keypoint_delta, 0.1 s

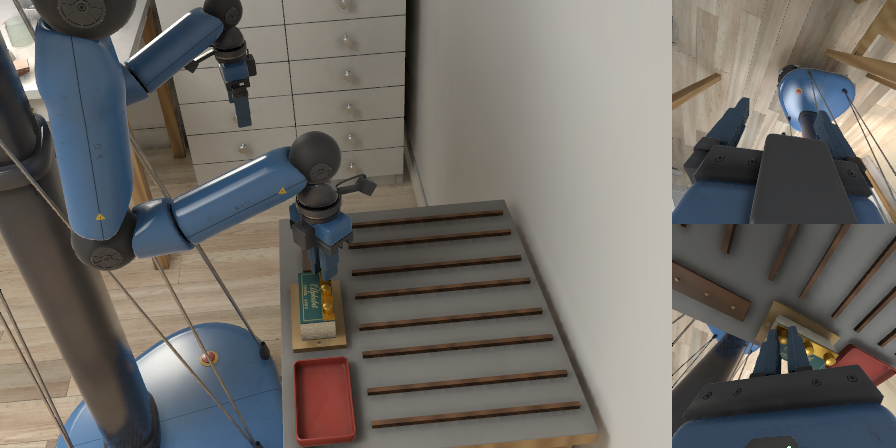R -61 805 804, 0 100 0, 70 0 -72, 14. L -249 789 1281, 0 100 0, 29 0 -96, 94. Base. Camera 880, -3 66 75, 100 5 0

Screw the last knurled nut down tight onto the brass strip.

R500500500505500512495500488 L500500500 B500500500
